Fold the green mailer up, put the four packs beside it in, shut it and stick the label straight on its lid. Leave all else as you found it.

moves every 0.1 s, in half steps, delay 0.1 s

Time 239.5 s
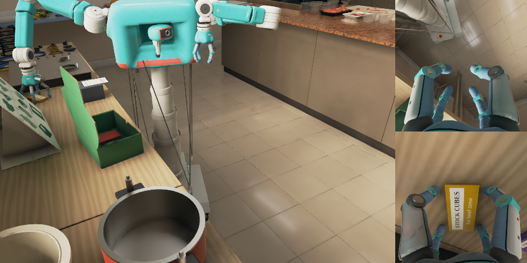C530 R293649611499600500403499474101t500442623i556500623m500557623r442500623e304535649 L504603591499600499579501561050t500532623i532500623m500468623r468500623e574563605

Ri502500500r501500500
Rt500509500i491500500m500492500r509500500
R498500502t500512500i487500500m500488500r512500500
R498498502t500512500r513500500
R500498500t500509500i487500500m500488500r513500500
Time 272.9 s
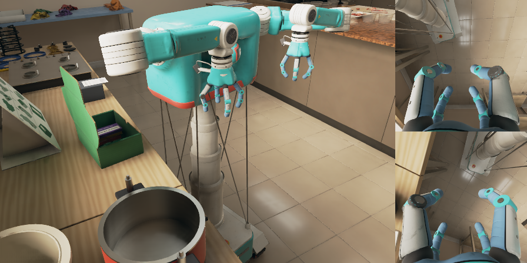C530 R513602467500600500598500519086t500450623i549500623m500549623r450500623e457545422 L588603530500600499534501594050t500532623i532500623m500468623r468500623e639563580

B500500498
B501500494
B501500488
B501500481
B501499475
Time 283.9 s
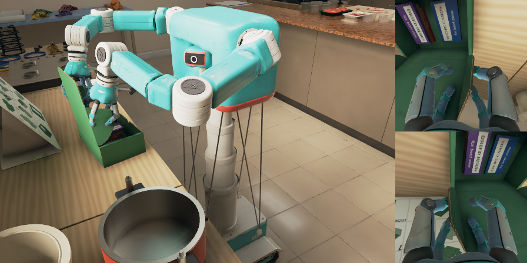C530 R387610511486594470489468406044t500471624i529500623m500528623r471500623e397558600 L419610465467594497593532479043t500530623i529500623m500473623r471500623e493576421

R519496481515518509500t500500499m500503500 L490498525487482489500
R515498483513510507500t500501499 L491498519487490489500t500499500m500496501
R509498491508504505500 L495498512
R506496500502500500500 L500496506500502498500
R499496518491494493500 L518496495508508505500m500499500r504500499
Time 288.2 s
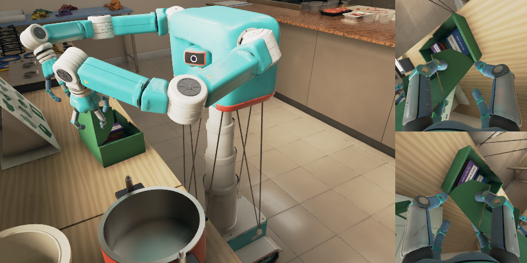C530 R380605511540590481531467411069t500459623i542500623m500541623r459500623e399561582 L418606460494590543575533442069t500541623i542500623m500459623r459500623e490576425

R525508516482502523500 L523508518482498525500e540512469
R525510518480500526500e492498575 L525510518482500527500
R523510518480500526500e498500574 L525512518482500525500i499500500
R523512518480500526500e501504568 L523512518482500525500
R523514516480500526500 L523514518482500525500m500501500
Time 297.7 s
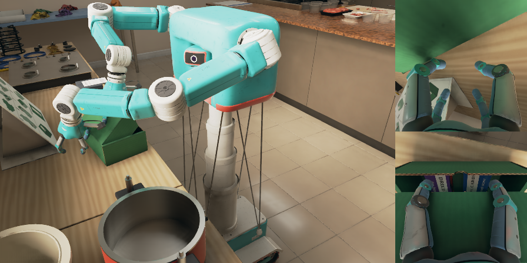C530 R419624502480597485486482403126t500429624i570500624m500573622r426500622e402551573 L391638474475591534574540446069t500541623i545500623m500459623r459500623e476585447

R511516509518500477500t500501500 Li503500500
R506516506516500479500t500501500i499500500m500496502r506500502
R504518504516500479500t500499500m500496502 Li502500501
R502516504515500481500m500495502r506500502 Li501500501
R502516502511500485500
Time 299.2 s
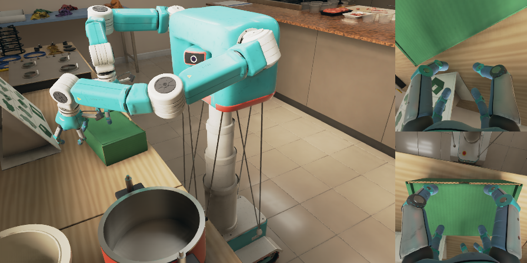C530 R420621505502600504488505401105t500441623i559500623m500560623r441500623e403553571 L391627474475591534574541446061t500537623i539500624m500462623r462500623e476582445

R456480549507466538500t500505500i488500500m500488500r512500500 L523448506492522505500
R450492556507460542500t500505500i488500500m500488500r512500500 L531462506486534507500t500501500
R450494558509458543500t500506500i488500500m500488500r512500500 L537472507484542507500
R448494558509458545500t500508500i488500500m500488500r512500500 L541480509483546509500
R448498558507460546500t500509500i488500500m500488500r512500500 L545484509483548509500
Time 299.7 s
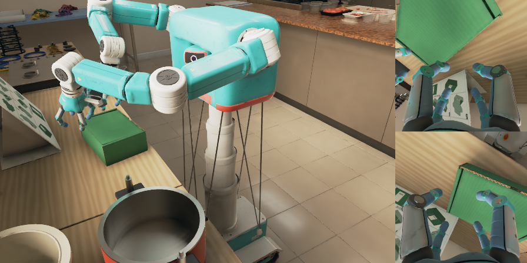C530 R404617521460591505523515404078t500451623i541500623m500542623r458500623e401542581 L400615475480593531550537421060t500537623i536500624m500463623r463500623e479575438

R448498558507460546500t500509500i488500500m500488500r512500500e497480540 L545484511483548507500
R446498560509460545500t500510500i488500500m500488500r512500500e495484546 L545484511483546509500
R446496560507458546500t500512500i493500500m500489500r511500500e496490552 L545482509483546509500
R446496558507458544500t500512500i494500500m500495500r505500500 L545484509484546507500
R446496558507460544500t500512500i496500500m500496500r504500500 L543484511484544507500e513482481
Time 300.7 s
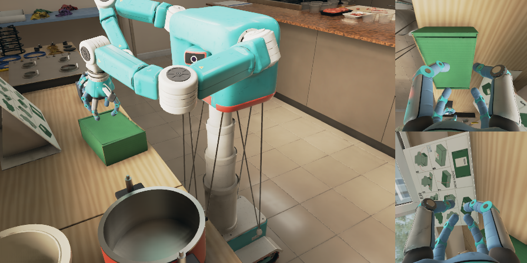C530 R377616552416540464554561442027t500476621i516500620m500516620r483500620e400542614 L418610478485597520484517403060t500537623i536500624m500463623r463500623e484571429

R488494587501486516500t500500501i501500501m500501501r500500501e550528635
R503492592t500497502i509500503m500509503r492500503e563512620
R511492595i505500502r495500502e574502609
R517494595500500500500t500500501e584494602
R521496597e589486586
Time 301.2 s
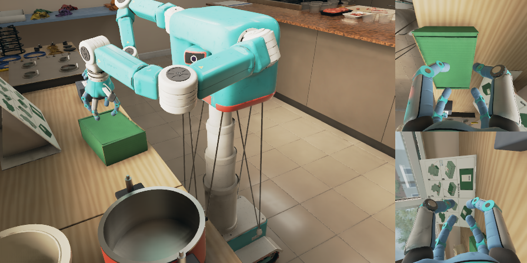C530 R377615576416533457553567448034t500476623i523500623m500523623r478500623e415548649 L418609479485597520484517403060t500537623i536500624m500463623r463500623e484571429

R521496597
R521496595500500498500
R521496595502500498500
R521496595e595470539
R521496595
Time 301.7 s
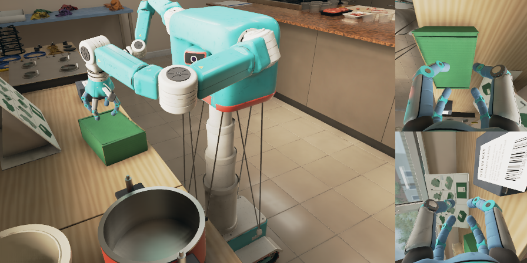C530 R383614602416534457554567448035t500476623i524500623m500524623r476500623e442543669 L418609479485597520484517403060t500537623i536500624m500463623r463500623e484571429

R521496593
R521496591500500498500
R518496577e550476502
R512496553e524480496
R506498530
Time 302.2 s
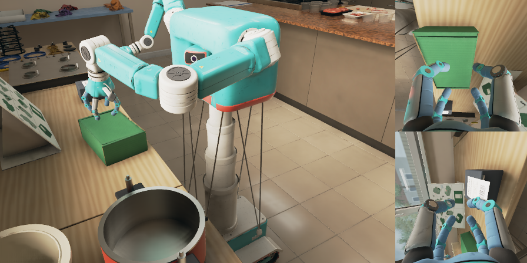C530 R389614626417535457554566448035t500476623i524500623m500524623r476500623e463535673 L418609479485597520484517403060t500537623i536500624m500463623r463500623e484571429

hold
hold
hold
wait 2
R504526498500500502500e456510495
R508554495498500506500e409526489
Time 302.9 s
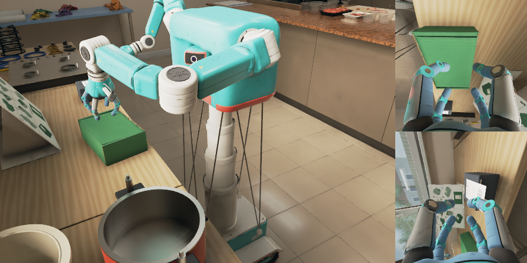C530 R389614628417535457554566448035t500476623i524500623m500524623r476500623e464534673 L418609479485597520484517403060t500537623i536500624m500463623r463500623e484571429

R506568494493500513500e382550483
R502566494489500519500
R493556492484500527500
R485546489481500536500e409612469
R477528486486502525500e446582476
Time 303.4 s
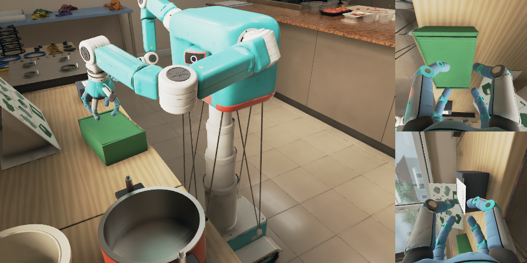C530 R389630626413519454545569444035t500476623i524500623m500524623r476500623e435550668 L418609479485597520484517403060t500537623i536500624m500463623r463500623e484571429

R471510484493502511500
R466496480498500506500
R469496482498500504500
R481496489
hold
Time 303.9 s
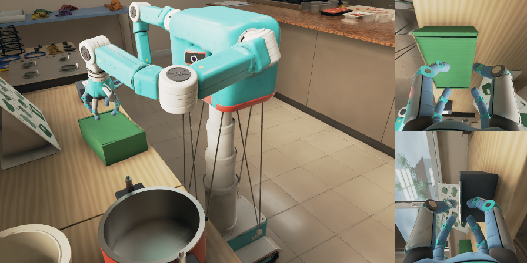C530 R381634622411504454535571439035t500476623i524500623m500524623r476500623e427561663 L418609479485597520484517403060t500537623i536500624m500463623r463500623e484571429

hold
hold
Rt500504500i496500500m500497500r504500500
R500498500t500505500i495500500m500496500r505500500
Rt500505500i495500500r505500500
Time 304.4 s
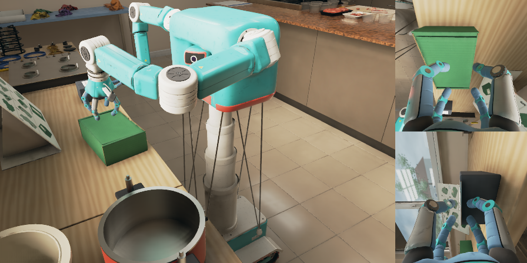C530 R380634621411504454535571438033t500478623i523500623m500523623r477500623e426561663 L418609479485597520484517403060t500537623i536500624m500463623r463500623e484571429

Rt500505500i495500500m500496500r505500500
Rt500505500i495500500m500496500r505500500
Rt500505500i495500500m500496500r505500500
Rt500505500i495500500m500496500r505500500
Rt500505500i494500500m500496500r506500500
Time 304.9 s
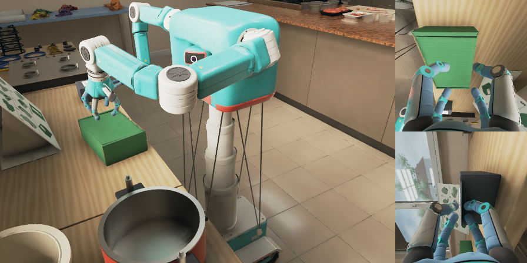C530 R380634621411504454535571438019t500485623i516500623m500518623r484500623e426561663 L418609479485597520484517403060t500537623i536500624m500463623r463500623e484571429

Rt500505500i494500500m500496500r506500500
Rt500505500i494500500m500495500r506500500
Ri494500500m500495500r506500500
Rt500500499i494500499m500495500r502500499
Rt500499499i494500499m500495500
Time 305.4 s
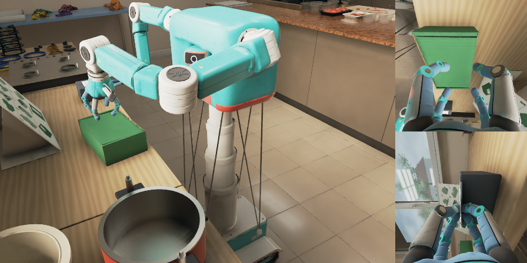C530 R380634621411503454535571438008t500490624i508500624m500512623r490500624e426561663 L418609479485597520484517403060t500537623i536500624m500463623r463500623e484571429

Rm500495500
Rm500495500
Ri498500499m500494499
Rt500502499i495500497m500496498r504500498
Rt500507497i487500493m500489493r512500494
Rt500512493i480500487m500482488r518500489
Rt500513492i478500485m500480486r520500487
Rt500511493m500481487
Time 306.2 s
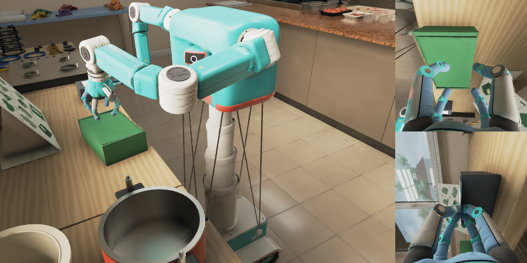C530 R380634621411504454535571438002t500491622i506500624m500507623r492500623e426561663 L418609479485597520484517403060t500537623i536500624m500463623r463500623e484571429

Rt500510494
hold
Rr517500489
hold
R504498502
R506482504502500496500
R508464505504500494500
R511452507506500494500
R510444503506500494500t500505497i484500490m500487492r512500493
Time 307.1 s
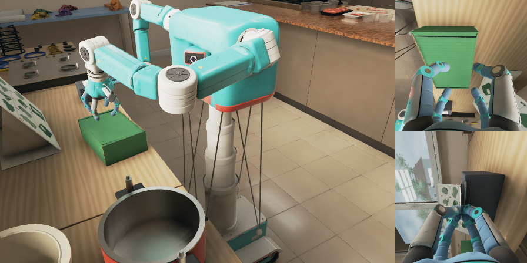C530 R380630621411507454537570439000t500493621i505500623m500506622r493500622e429557665 L418610479485597520484517403060t500537623i536500624m500463623r463500623e484571429

R508436495503500492500
R509432481503498492500
R506450445
R500474414500496500500
R492490396
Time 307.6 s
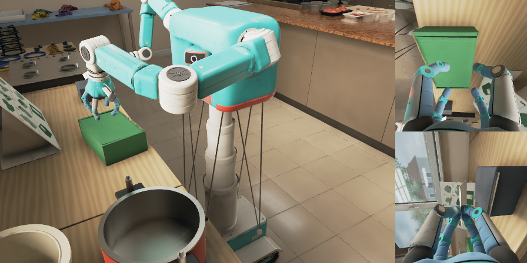C530 R383615616412514454541570442001t500492621i506500623m500506623r493500622e441543669 L418609479485597520484517403060t500537623i536500624m500463623r463500623e484571429

R492494394500498500500
R494496394500496502500
R494496394e426546453
R494496394500498500500e423540442
R494494394500496500500
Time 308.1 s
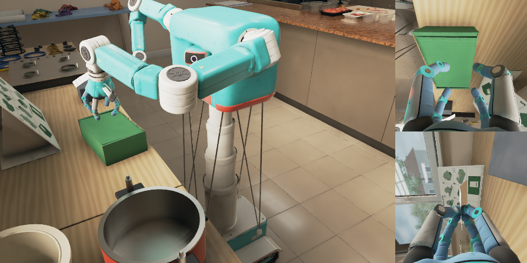C530 R380614587414513451543570443001t500492621i506500623m500506623r493500622e425553661 L418609479485597520484517403060t500537623i536500624m500463623r463500623e484571429

R498494394
R504494395498498500500
R514496399498496500500
R527496402e449536412
R541496411500496500500
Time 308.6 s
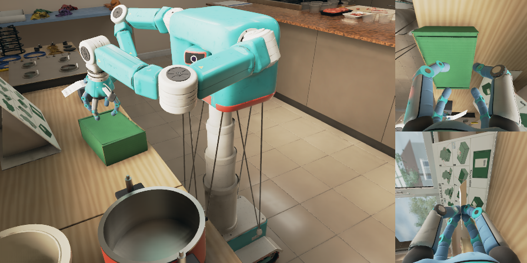C530 R380614558415512448545570444001t500492621i506500623m500506623r493500622e407565641 L418609479485597520484517403060t500537623i536500624m500463623r463500623e484571429

R554494418500496502500
R565496427
R569496431500496500500e483546409
R569494431e489542405
R569494431498496502500e498544400
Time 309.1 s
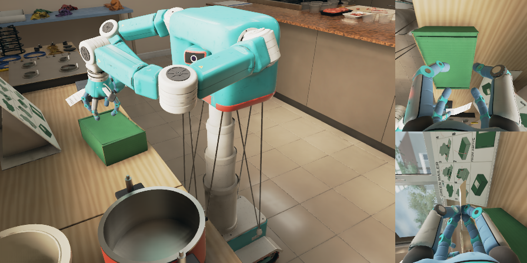C530 R394614535417512445546570446001t500492621i506500623m500506623r493500622e399577616 L418610479485597520484517403060t500537623i536500624m500463623r463500623e484571429

R571496432e505544401
R571496434498496500500e517546404
R569498435500496500500e528564424
R564502439e540582445
R545518459498498502500e540578473
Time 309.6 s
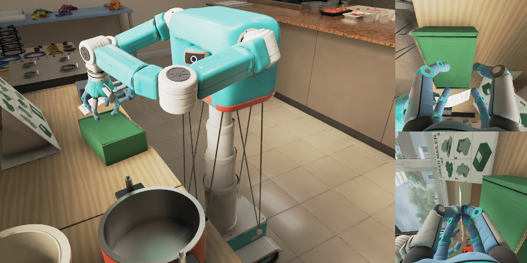C530 R413613516419511443547570447001t500492621i506500623m500506623r493500622e402591591 L418609478485597520484517403060t500537623i536500624m500463623r463500623e484571429

R524534478e534564497
R509536491500498500500e525552516
R504530500504500494500e520540523 L498498504498500500500
R502522504511500483500e511522517 L484510521494500498500
R504514504518500475500 L469522540490502497500
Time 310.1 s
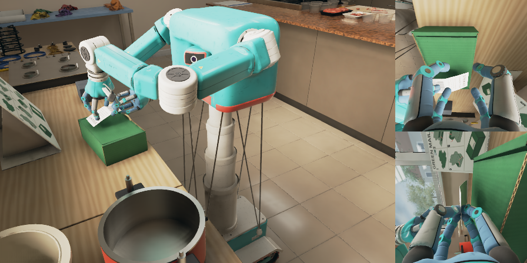C530 R420621509419512442548570448001t500492621i506500623m500506623r493500622e411608589 L418610479485597519484517403060t500537623i536500624m500463623r463500623e484571429

R502508504522498470500 L460530549486502495500
R502504502524498468500 L460530549486500497500
R500500500524500468500 L465526545488500497500
R500498498522500472500 L473520536490500499500
R500496500513500483500 L485510519494500500500
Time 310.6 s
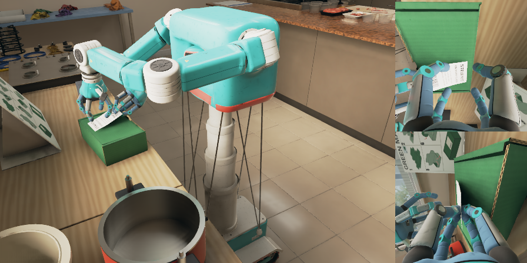C530 R420625510428545448567563461001t500492621i506500623m500506623r493500622e410607590 L408617490489599508484506402060t500537623i536500624m500463623r463500623e473570446

R502496500 L496502506498500500500
hold
R502498500 L502496502
hold
hold
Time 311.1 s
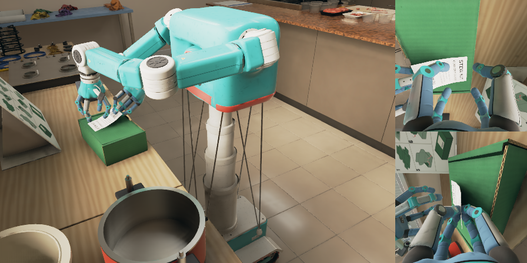C530 R420625509431553450572560465001t500492621i506500623m500506623r493500622e410607589 L406619493490599505484504401060t500537623i536500624m500463623r463500623e471570450

R504498500 L488516499492500499500
R506498498500502500500 L474536500484498497500
R508498497 L472542502484498497500
R508496497500502500500 L480536501488498499500
L492530501
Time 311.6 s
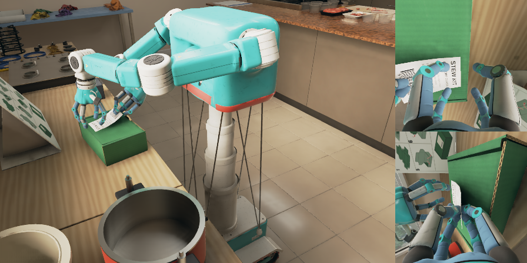C530 R421625509431553451572560464001t500492621i506500623m500506623r493500622e411607588 L401627492492600496485494401060t500537623i536500624m500463623r463500623e468571458

L498524500498500500500
L500514500
Rt500507497i482500489m500485491r514500492
Rt500508496i481500487m500483489r516500490 Li501500501
Rt500505497i484500490m500487492r512500493
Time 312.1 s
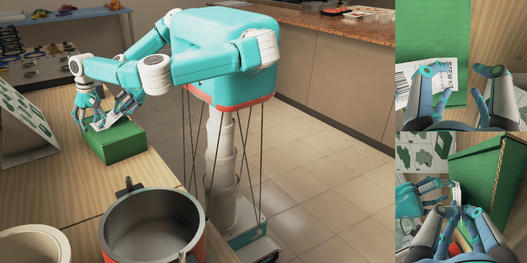C530 R421625509431553452571560463000t500493622i506500624m500506623r493500622e411607587 L400629492492600494485493401060t500537623i536500622m500463623r463500623e468573462

Rt500495499r497500500
hold
Rt500495500r496500500
Rt500494500r496500500
Rt500494500r496500500 Li501500502m500501501
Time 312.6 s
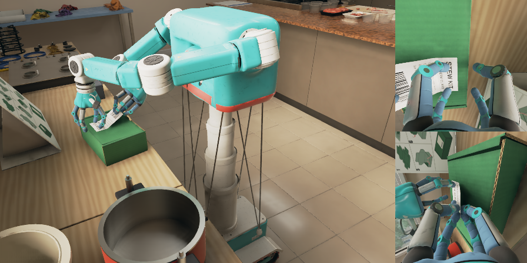C530 R421625509431553452571560463005t500488621i505500623m500506623r489500622e411607587 L400629492493600494485493401060t500537623i536500622m500463623r463500623e468573462

Rt500493501
Rt500495501r496500500
Rt500495502
Rr496500500
Rr496500500 Li502500502
Rt500498500r496500500
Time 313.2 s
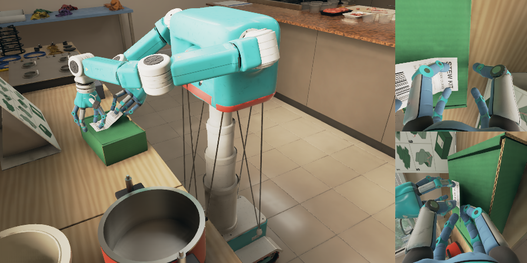C530 R422625509431553451571560464015t500478623i505500623m500506623r484500622e411607587 L400629492493600494484493401060t500537623i536500623m500463623r463500623e468573462

Rt500499500r495500500
Rr495500501 Lm500501500
hold
R504494504
R511490507
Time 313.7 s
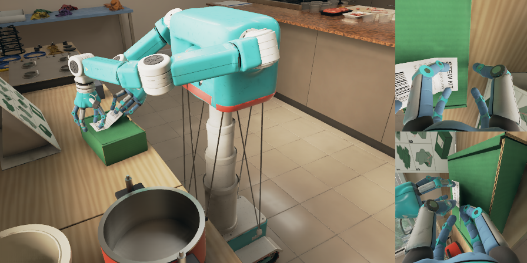C530 R422625509431553451571560464016t500477623i505500623m500506623r478500623e411607587 L400629492493600494485493401060t500537623i536500623m500463623r463500623e468573462

R519484513
R526478520 Li502500502
R530476522
R531476518e513512489
R537478511498496500500e563578505 L500514494i499500502
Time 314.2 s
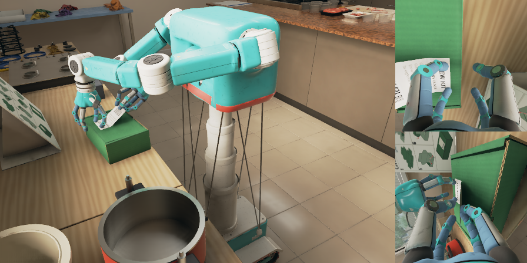C530 R427621512431553451572560464016t500477623i505500624m500506622r477500623e413608585 L400629492493600494485493401059t500537623i536500623m500464623r463500623e467572462

R521482514500500500500e612628526 Lm500499500
R501492518e588592523
Re535532509 Li503500502
R496498500500502502500 Li504500502
hold
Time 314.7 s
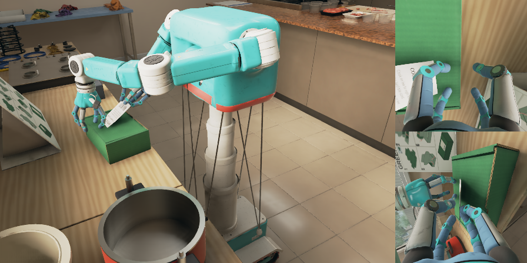C530 R430618514431553451571560464016t500477623i505500623m500506622r477500623e429626589 L400629492493600494485493401059t500537623i535500623m500464623r463500623e467573462

Li505500502
hold
hold
R498500500 Lm500498500
Li506500502
hold
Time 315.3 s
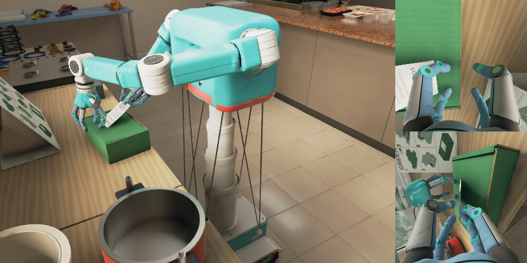C530 R430618514430553452571560463016t500477623i505500623m500506622r477500623e429626589 L400629492493600494485493401060t500537623i535500623m500464623r463500623e467573462

hold
R471500518494500506500t500497500i512500499m500516501r497500500 L502494500i507500502
R445502540491498513500t500491500i525500500m500526501r491500500 L504478502
R430502555487498517500i526500500m500525501 L513468511502500500500i505500501m500501500
R428500558485498519500t500494500i525500500 L530470522504500498500i498500499m500501500
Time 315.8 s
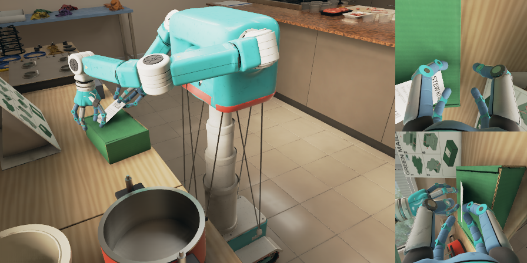C530 R422619520428546449568563461034t500472623i516500623m500520623r473500623e425625598 L400627493493600494485493401061t500537623i541500625m500462623r463500623e468572461

R426500558485498519500i517500499 L544480529504500496500i496500498
R428500556487498519500i512500499 L551492534505500492500
R441500547489500517500m500501500 L553498538507500491500i497500499e505506486
R460500533493500511500 L549504536505500492500
R481500515496500506500i500500501 L534518524504500494500
